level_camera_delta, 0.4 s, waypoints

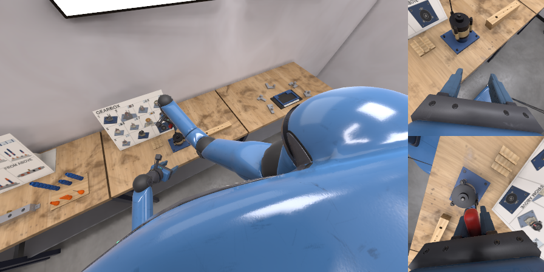R -194 724 494, 0 100 0, -92 0 39, 22. L -187 745 246, 27 76 58, 91 0 -42, 60. Base. Camera 881, 0 86 51, 100 0 0

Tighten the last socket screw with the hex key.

R500501500500497500479 L500500500 B500500500
